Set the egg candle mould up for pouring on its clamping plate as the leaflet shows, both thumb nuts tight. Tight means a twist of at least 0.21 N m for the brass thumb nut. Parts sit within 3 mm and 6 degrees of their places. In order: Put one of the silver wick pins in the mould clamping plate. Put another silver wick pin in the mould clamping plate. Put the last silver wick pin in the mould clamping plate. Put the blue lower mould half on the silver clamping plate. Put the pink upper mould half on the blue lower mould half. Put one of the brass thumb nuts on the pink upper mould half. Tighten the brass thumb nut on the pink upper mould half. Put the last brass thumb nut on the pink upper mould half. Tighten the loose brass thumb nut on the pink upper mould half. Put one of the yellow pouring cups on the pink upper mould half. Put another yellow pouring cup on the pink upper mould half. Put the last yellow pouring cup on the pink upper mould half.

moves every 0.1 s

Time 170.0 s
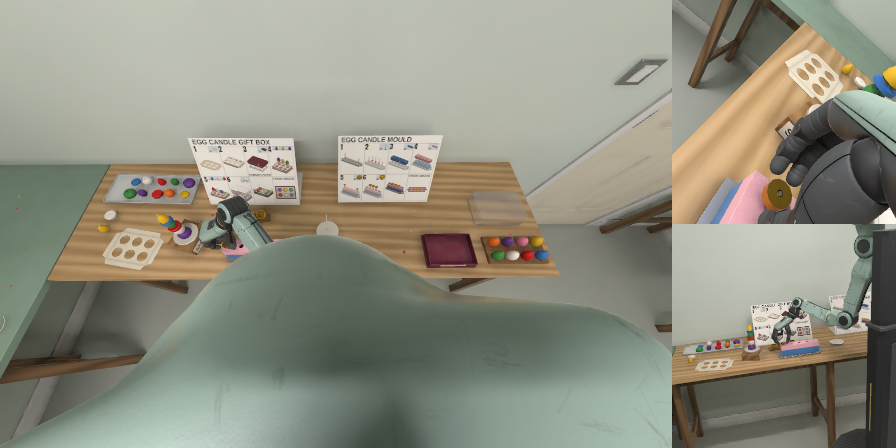C564 R391699328500600501401500490035t520529648i531583649m508583650r487548579e476654271

R500500500499461499500t500501500m500498500
R501500500499459499500t500504500i500497500m500495500
R501500500499457499500
R500499500499464499500i500497500m500495500
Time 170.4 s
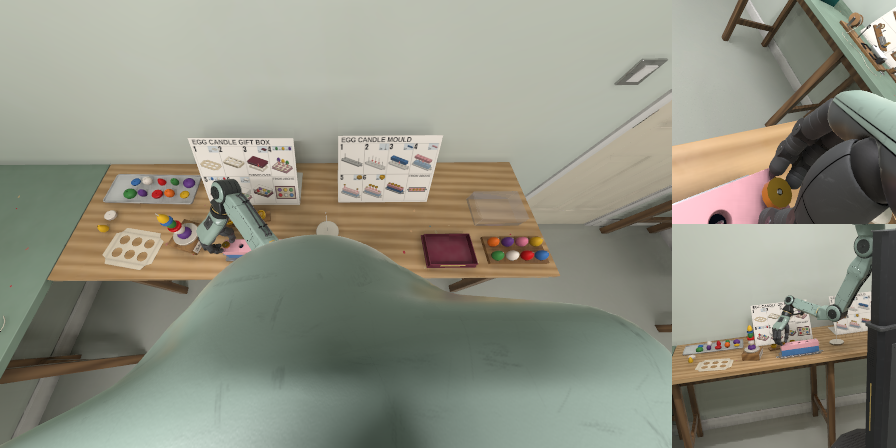C564 R391699328499600501426500433029t520532648i531581649m508579650r487548579e465646285

R500499500499474499500t500503500i500497500m500495500
R500500499499485499500t500503500i500497500m500495500
Rt500503500i500497500m500495500
R501499500500505499500t500499500i500497500m500495500
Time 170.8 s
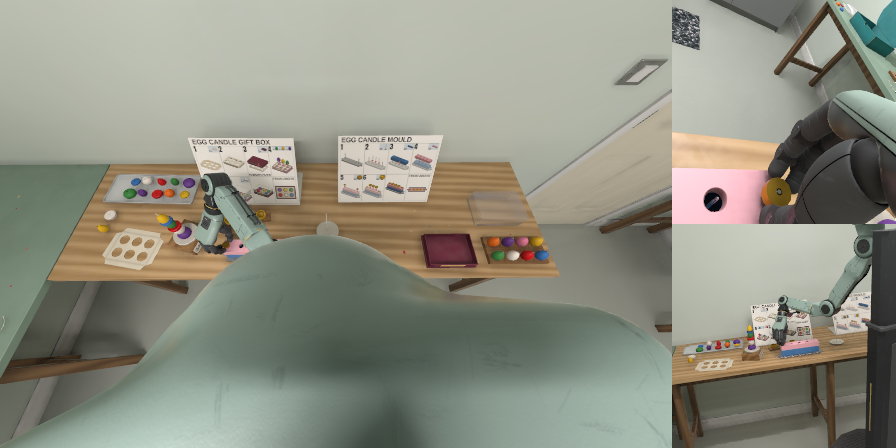C564 R391699328499600500445500416023t520534649i531578649m508574650r487548579e459641291

R501500500500514499500i500497500m500500499
R501500500500526500500i500497500m500500499
R501500500500537500500i500496500
R501500500500542500500t500503500i500501500m500498500
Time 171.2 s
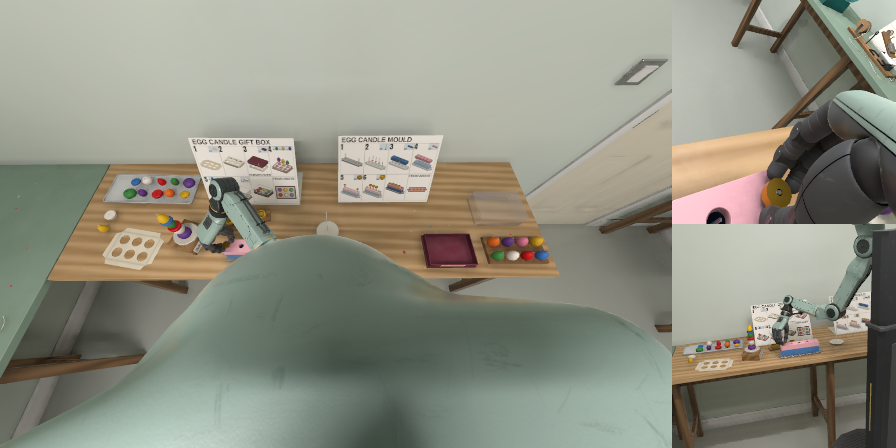C564 R391699328501600500419500442023t520533648i531575650m508575650r487548579e467647283

R500500500500542501500t501511498i499497499m500494498r500500498
R500500500501540501500t501518495i498493497m499490496r500500496
R500500500501538500500t502520494i498490497m499490496
R500500500501534500500t502520494i499490497m499490496r500500496
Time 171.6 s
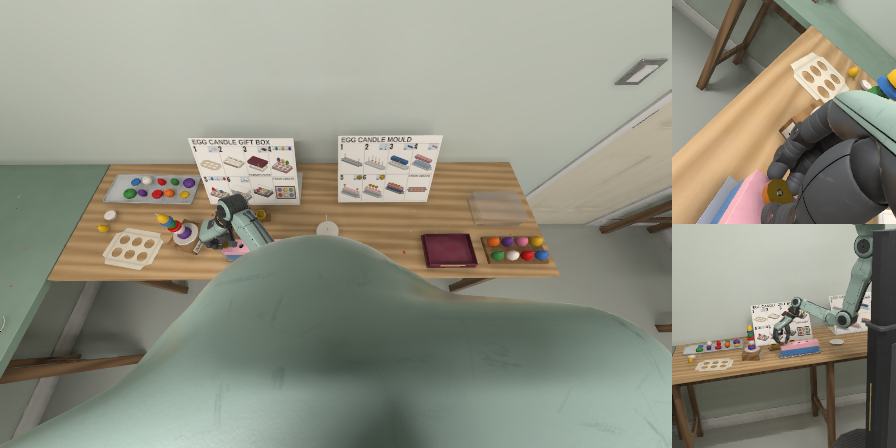C564 R391699328501600499400501500018t519537648i530575649m508572649r487549576e477654269

R500500500501532501500r500500497
R500500500501532501500r500500497
R499500500500531500500m500492497r500501497
R499500500500529500500r500501497
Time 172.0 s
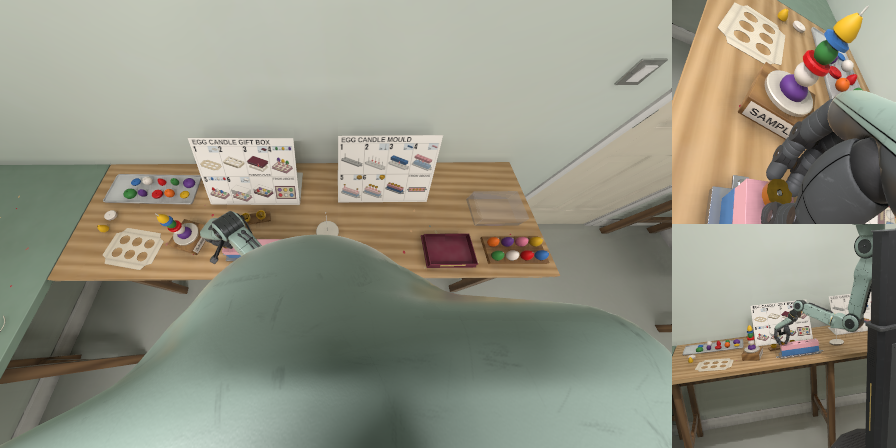C564 R391699328500600500412500547017t519536648i531574649m507571649r487549572e481657260

R499500500501529500500
R499500500501529500500t503520494r500501497
R499500500500529500500
R499500500500530500500
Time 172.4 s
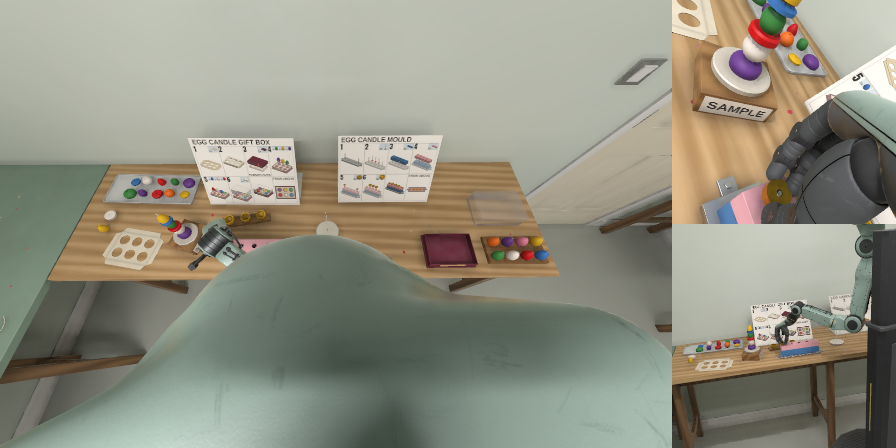C564 R391699328499600500441500581017t519536648i531574649m508571649r487550569e482657257

R499500500500530499500r500502499
R499500500500532499500
R499500500500533499500
R498501500500534499500
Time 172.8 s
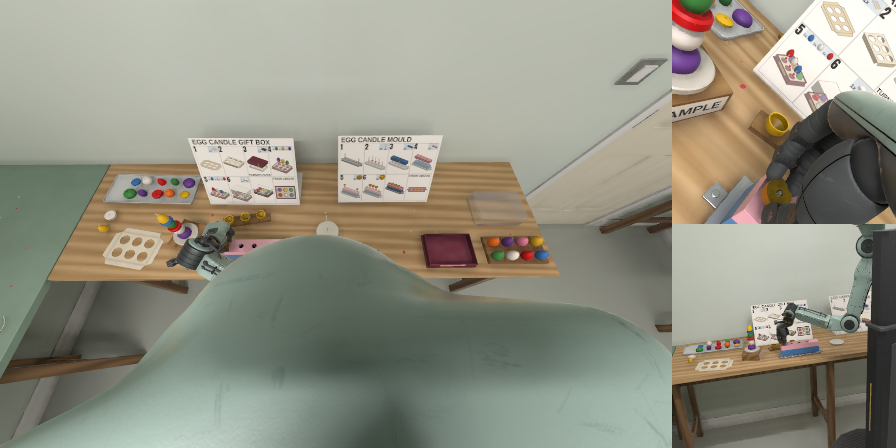C564 R391699328499600500486500599017t519536648i531574649m508571649r487552568e475656258

R498501500499537499500
R499500501499540499500
R499500501500537499500
R498500501500528499500
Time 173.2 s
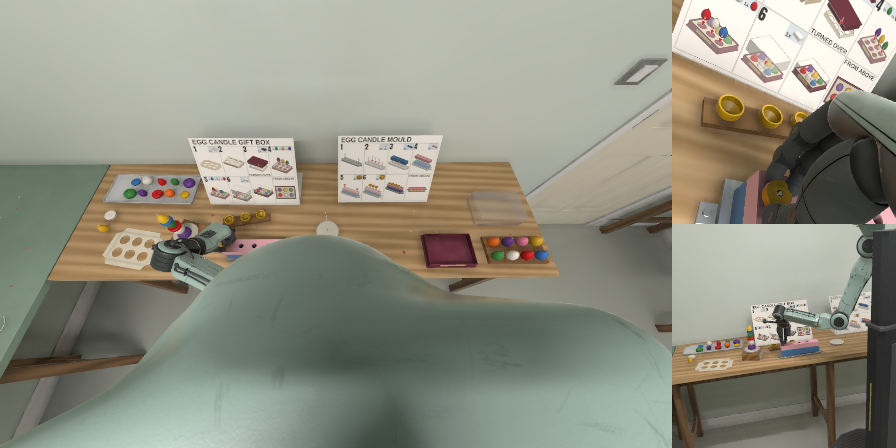C564 R392699328499600501542500591017t518536648i531573649m508571649r487552568e461651263

R499500501499517499500
R499500501499508499500
Rt505520493
hold
